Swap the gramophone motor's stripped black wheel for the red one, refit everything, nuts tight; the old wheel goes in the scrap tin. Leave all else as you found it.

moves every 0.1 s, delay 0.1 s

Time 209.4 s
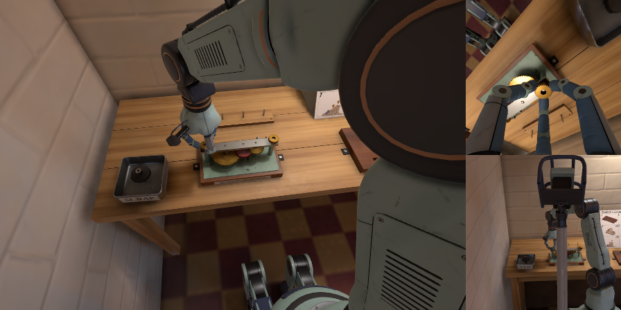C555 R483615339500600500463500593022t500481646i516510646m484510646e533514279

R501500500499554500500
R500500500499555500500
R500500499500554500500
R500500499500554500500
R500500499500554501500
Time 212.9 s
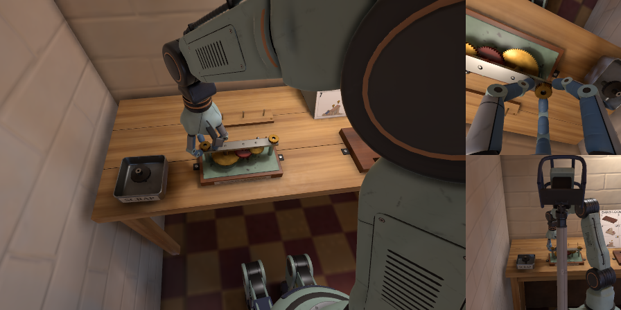C555 R484615339500600500402500481033t500475647i521513646m479512646e534514279

R500500500500446499500
R499500500501445500500
R500500500501446500500
R500500500500447500500
R500500500500447500500t500505500i496497500m503498500
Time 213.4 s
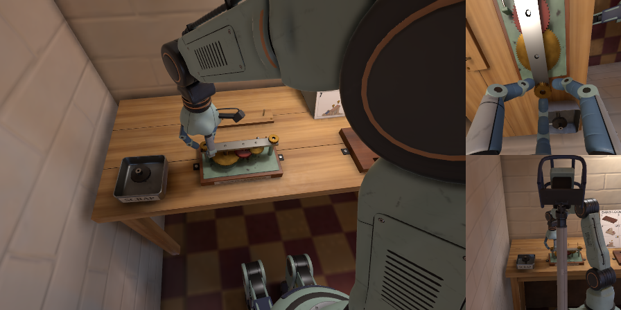C555 R483615339500600500467500406033t500475647i521513646m479512646e533514279

R500500500501446500500
R500500500501449500500t500505500m503498500
R500500500500469500500t500501500i496498500m504498500
R500500500500489500500i499500500
Rt500502499m500501500
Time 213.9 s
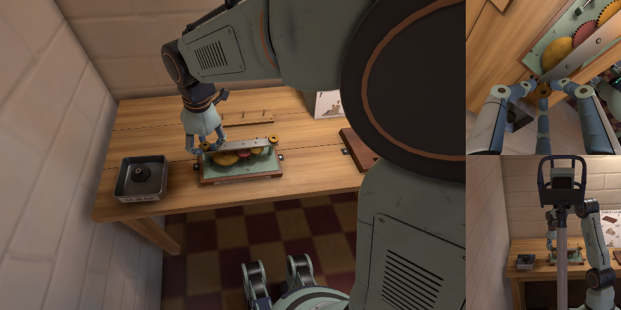C555 R483615339500600500543500410026t500479647i518510647m482510647e533514279

Rt500507497i494496497m506497497
R500500500500504500500t500512495i487492493m512493494
R500500500500523500500t500515494i483489491m516491492
R500500500500543500500i484490491m515491492
R500500500499553500500t500513494
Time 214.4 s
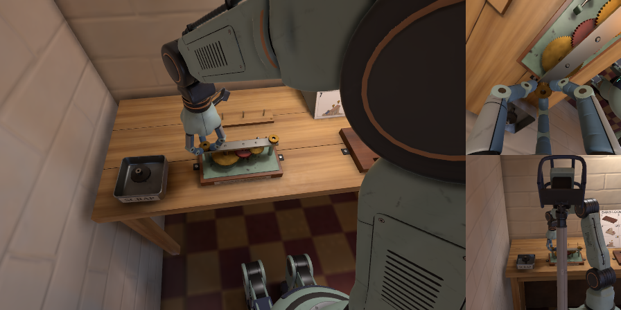C555 R483615339500600500521500402022t500481646i516510646m484510646e533514279

R500500499499555500500
R500500499500554500500
R500500500500553500500
R500500500499555500500
R500500500499555500500
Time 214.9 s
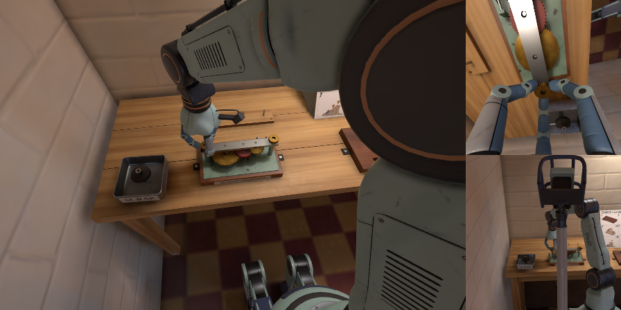C555 R483615339500600500428500431022t500481646i516510646m484510646e533514279

R501500500500555500500
R501500499500555501500
R500500499500554501500
R500500500499555500500
R500500500499555500500m514490492
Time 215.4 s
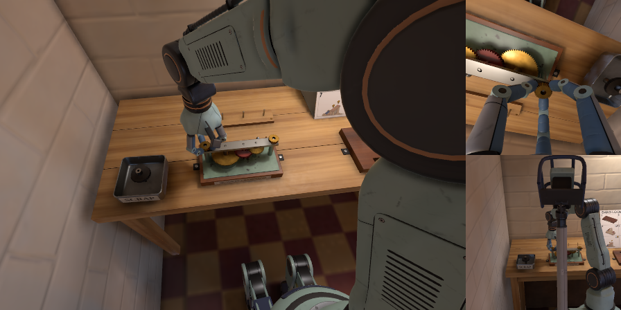C555 R483615339500600500404500526022t500481646i516510646m484510646e533514279

R500500499499555500500
R500500499500554500500
R500500500500554500500
R501500500500555501500
R501500499500555501500
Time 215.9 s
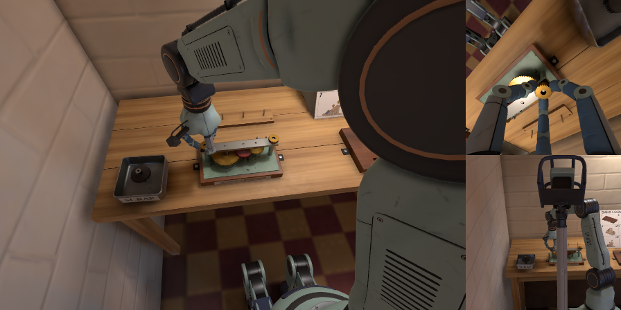C555 R483615339500600500473500596022t500481646i516510646m483510646e533514279

R500500499499554500500
R500500500499554500500
R500500500500555500500
R500500499500554500500
R500500499500555501500
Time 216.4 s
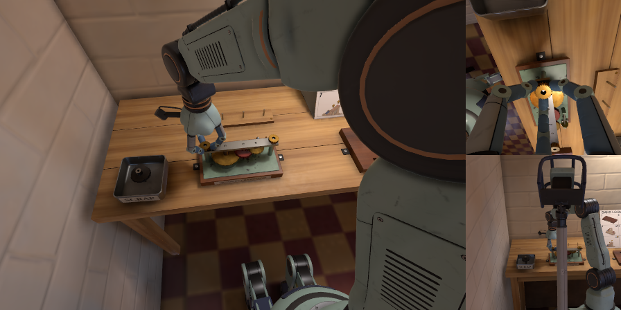C555 R483615339500600500568500573022t500481646i516510646m484510646e533514279

R501500499500555501500
R500500499499553500500
R500500500499554500500t500509496i488493494m511492494
R500500500500554500500t500503499i495498498m504497498
R500500499500551500500t500499500i501501500m499501500
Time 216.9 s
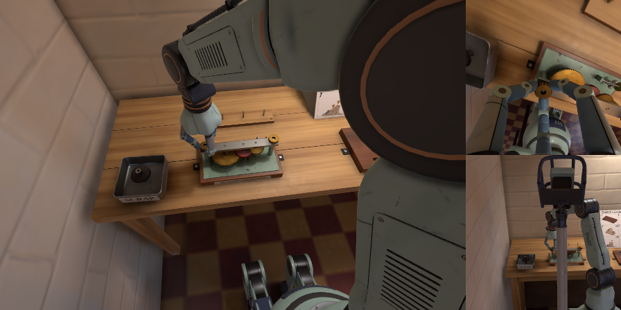C555 R483615339500600500599500489022t500481646i517509646m484510646e533514279

R500500500500532500500t500497500i503502500m497502500
R500500500500511500500t500497500i503502500m496502500
Rm497501500
R500500500500500500500m499500500
R500500500500496500500
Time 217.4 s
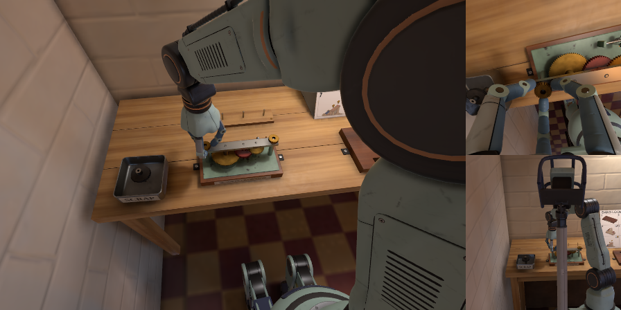C555 R483615339500600501583500444031t500477647i520511646m480512646e533514279

R500500500500477500500
R500500500500456500500
R500500500500447500500
R500500500500445500500t500499500m499500500
R500500500501445500500
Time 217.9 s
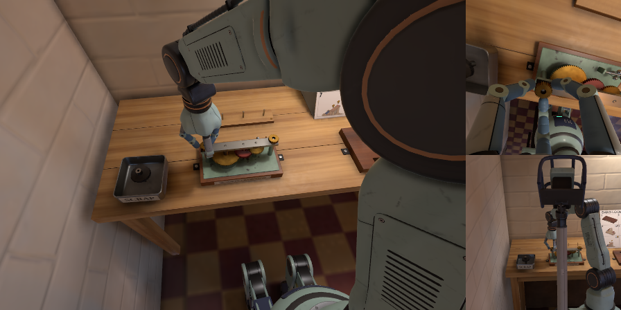C555 R483615339500600500600500495031t500476647i521512646m480512646e534514279

R500500500501445500500i501501500m499501501
R500500500500445500500
R500500500500444500500m499501501
R500500500501445500500
R500500500501446500500
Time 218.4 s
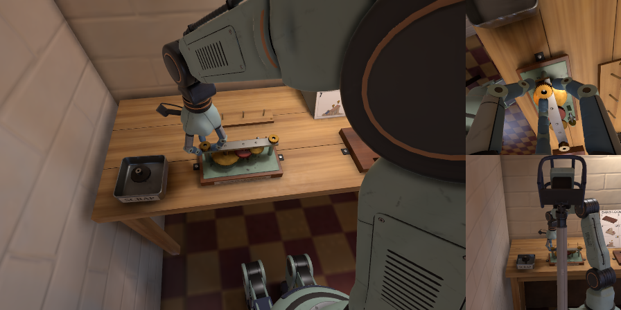C555 R483615339499600500545500589033t500476647i521513646m479512646e534514279

R500500500500446499500
R500500501500445499500
R500500501500444500500
R500500500500444500500
R500500500501446500500
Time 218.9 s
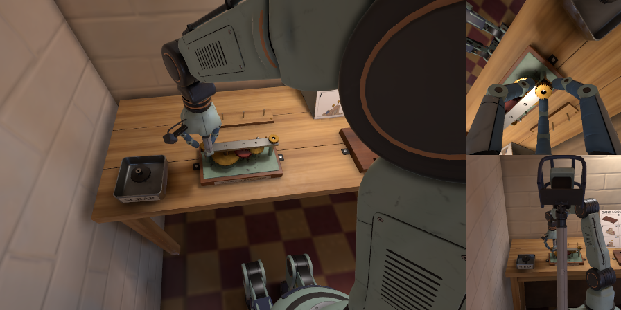C555 R483615339500600500446500584033t500476647i521513646m479513647e533514279

R500500500501445500500
R500500500500445500500
R500500500500445500500
R500500500500444500500
R500500500501445500500
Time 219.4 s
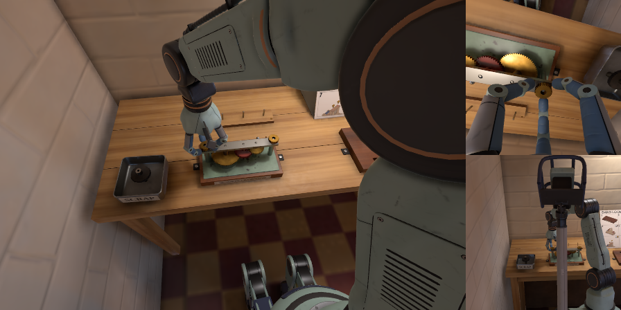C555 R483615339500600500400500507033t500476647i521513646m479513647e533514279

R500500500501446500500
R500500500501444499500t500505500i496498500m505497500
R500500500501445499500
R500500500500448500500t500505500i496498500
R500500499500468500500t500500499i496497500m501499499
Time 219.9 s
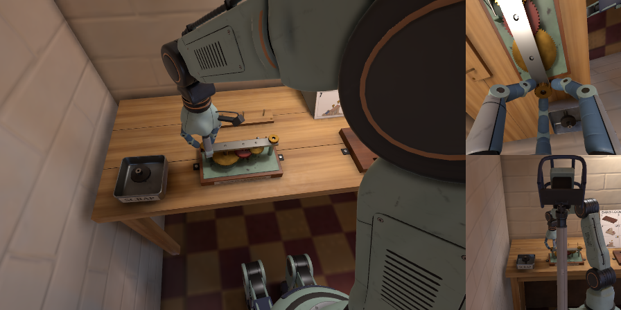C555 R483615339500600500453500412027t500479647i519511646m482511647e533514279

R500500500500489500500t500500499i496497500
Ri499499500
R500500500t500507498i494497497m509496497
R500500500500504500500t500512496i489493494m514492494
R500500500500523500500t500513495i487492492m516491492
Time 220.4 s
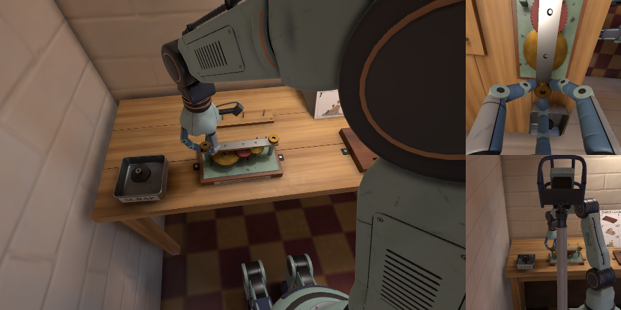C555 R483615339500600500469500405024t500480646i516510646m482510647e533514279

R500500500500544500500
R500500500500553500500i486493493
R500500500499554500500t500513494i484492491m516489491
R500500500499556500500t500514493i482491490m517488490
R500500500500555500500t500516492i481490488m519487488
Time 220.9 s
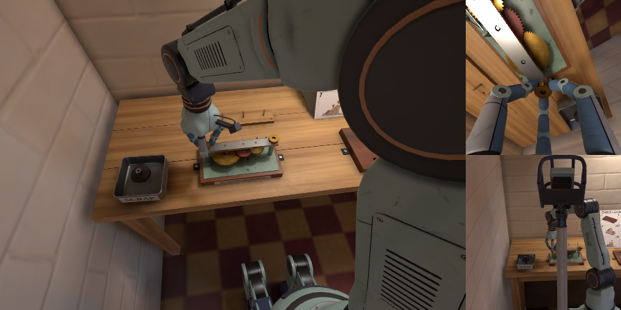C555 R483615339500600499408500460022t500481646i516509646m484510646e533514279

R500500499500555500500
R501500499500555501500
R501500500499555501500i481490489m519487488
R500499500499555500500
R500500500499555500500
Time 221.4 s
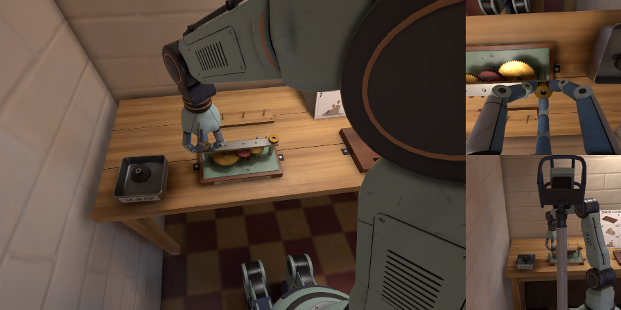C555 R483615339500600500414500550022t500481646i516510646m484510646e534514279

R501500500500555500500
R501500499500554500500
R500500499500553501500
R500500499499544501500t500515493m518486489
R501500500499533500500
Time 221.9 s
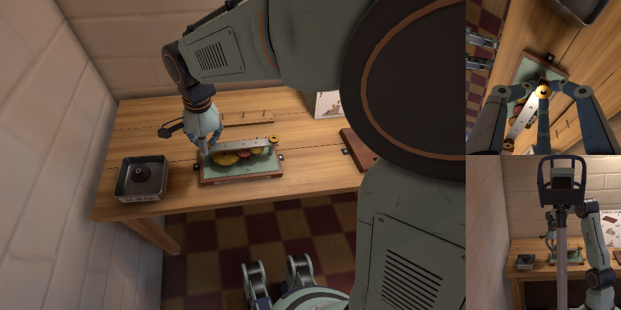C555 R483615339500600500507500600022t500481646i516510646m484510646e533514279

R500500500500528500500
R500500499500527500500
R500500499500527500500t500513494i483492490m515487491
R500500499500527500500t500511495i484493492m513488493
R500500499500528500500t500513494i482492490m514487491
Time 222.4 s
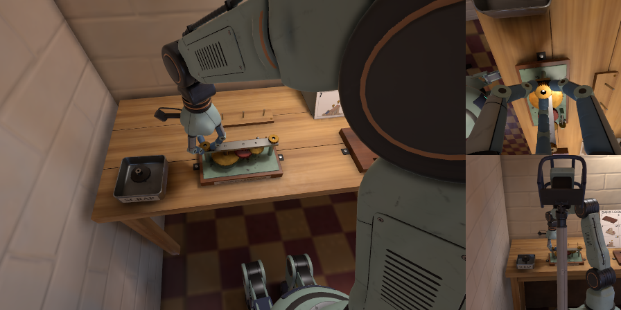C555 R483615339500600500553500585022t500481646i516509646m484510646e533514279

R500500499500528501500t500515493i480491489m516486490
R500500499500528501500i479490488m517485489
R500500499499527500500
R500500500499527500500
R500500500500527500500
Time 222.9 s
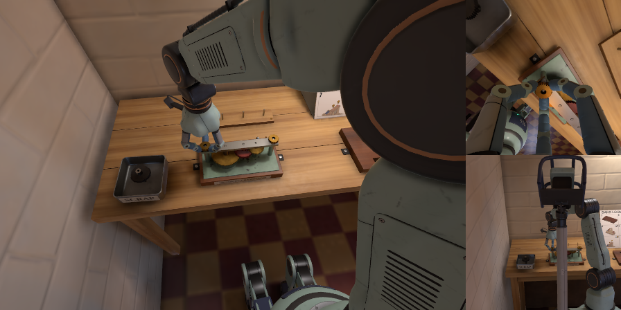C555 R483615339500600500591500542022t500481646i517508646m485510646e533514279

R500500499500520500500
R500500500500513500500i477493488m515483490
R500500500500510500500
R500500500500510500500i476495488m513482490
R500500500500498500500
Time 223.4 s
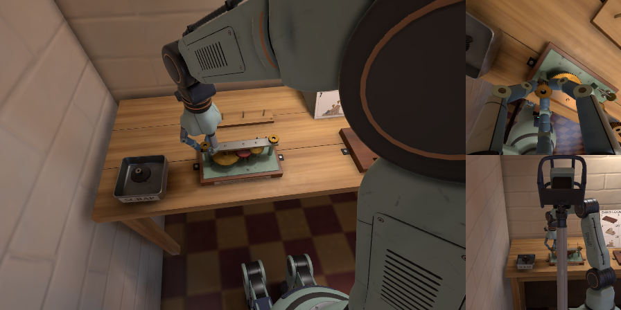C555 R483615339500600500599500513022t500481646i518507646m486511646e533514279

R500500500500494500500
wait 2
Rt501516493i476495488m513481489
Rt501512495i482496492m512489493
Rt500504499i494499498m504495498
Rt500499500i501500500m499501500
Rt500497500i503501500m497501500
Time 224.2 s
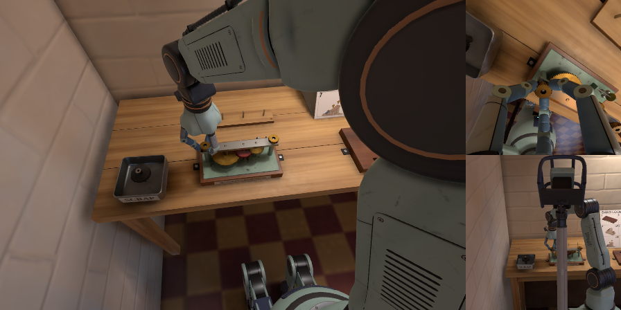C555 R483615339500600500599500517024t500480647i519508646m484511646e533514279

Rt500495500i504503500m496502500
Rt500493500i505505500m492503500
Rt500495500i503504500m494502500
Rt500498500
hold
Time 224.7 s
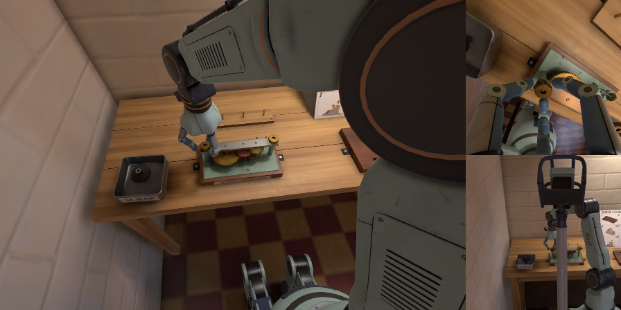C555 R483615339500600500599500517038t500473647i523513646m477514646e533514279

hold
R500496500t500488500i510507500m489506500
R500490500t500477500i520512500m480511500
R500483500
R500477499
R500470497
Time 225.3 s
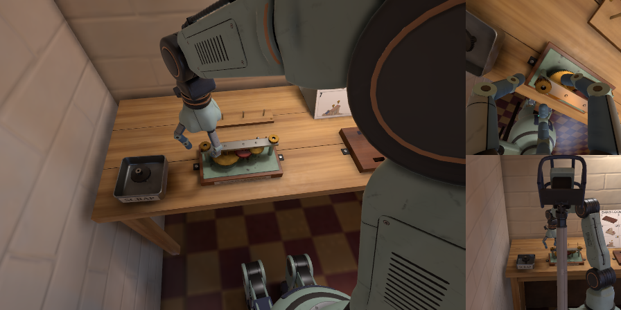C555 R484610339500600500599500517078t500452647i540523647m460523647e535512277

R501464494
R502464489
R502467484
R502474484
R502481485
